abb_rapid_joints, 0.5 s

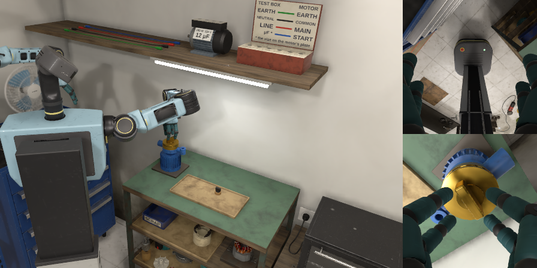R joints -38 108 22 92 104 -73 4, 448 -473 209, 1 0 -100, 100 10 1, 35, tips 19 -26 131, 19 25 131, -19 25 131, -19 -25 131. L joints 144 8 -131 79 -31 81 -44, 473 42 416, 0 0 -100, 0 -100 0, 112, tips 19 66 131, 19 -66 131, -19 -66 131, -19 66 131. Torso joints 812. Base. Camera -1115 -223 1038, 86 -23 -46, -24 -97 4
T_ROB_R: MoveAbsJ [-37.6,108.2,22.5,92.4,104.1,-72.9,4.0], vmax, fine, tool0;
T_ROB_R: g_MoveTo 34.6;
T_ROB_R: Set_thumb [18.7,-25.7,131.1];
T_ROB_R: Set_index [18.6,25.0,130.9];
T_ROB_R: Set_middle [-18.6,24.9,131.4];
T_ROB_R: Set_ring [-18.6,-24.9,131.0];
T_ROB_L: MoveAbsJ [144.0,7.6,-131.4,79.5,-31.3,80.8,-44.2], vmax, fine, tool0;
T_ROB_L: g_MoveTo 111.7;
T_ROB_L: Set_thumb [18.6,66.1,131.0];
T_ROB_L: Set_index [18.6,-66.1,131.0];
T_ROB_L: Set_middle [-18.6,-66.1,131.0];
T_ROB_L: Set_ring [-18.6,66.1,131.0];
Set_torso [812.5];
Set_base [0.0,0.0,0.0];

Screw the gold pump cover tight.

T_ROB_R: MoveAbsJ [-42.9,108.2,24.8,91.4,103.5,-70.6,-46.5], vmax, fine, tool0;
T_ROB_R: g_MoveTo 34.4;
T_ROB_R: Set_index [18.6,25.6,130.2];
T_ROB_R: Set_middle [-18.6,24.9,131.5];
T_ROB_R: Set_ring [-18.6,-25.2,131.1];
Set_base [-0.1,-0.1,0.0];
